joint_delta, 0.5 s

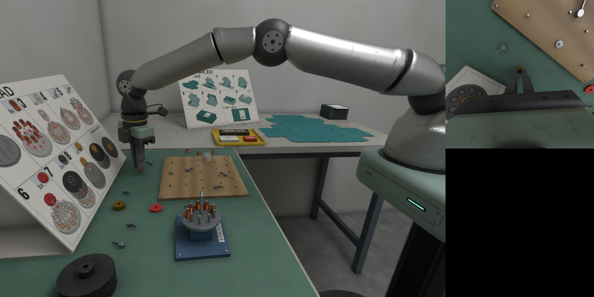R joints 17 72 1 42 -1 66 -58, 727 -204 829, 0 0 -100, -66 75 0, 11. Torso joints 530. Base. Camera 588 476 1133, -14 -93 -35, -99 14 4

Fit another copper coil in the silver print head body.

R441357501731500412562497 B500500500
